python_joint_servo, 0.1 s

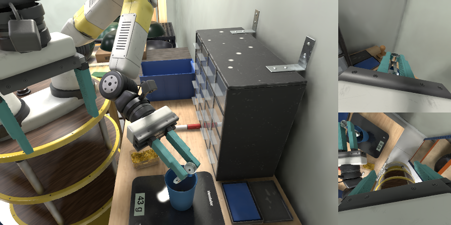R joints -13 17 -1 92 -9 73 15, 563 -94 1134, 0 0 -100, 0 -100 0, 110. L joints 29 44 47 126 17 -56 -48, 726 53 1009, 93 -13 -34, -14 -99 0, 25. Camera 906 -183 1367, -56 59 -59, 75 66 -5
right.servo_j([-0.232, 0.292, -0.011, 1.609, -0.161, 1.277, 0.269])
right.gripper.move(0.110)
left.servo_j([0.499, 0.777, 0.825, 2.206, 0.299, -0.972, -0.837])
left.gripper.move(0.025)

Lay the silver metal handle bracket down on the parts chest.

left.servo_j([0.518, 0.855, 0.812, 2.258, 0.104, -1.176, -0.774])
left.gripper.move(0.000)
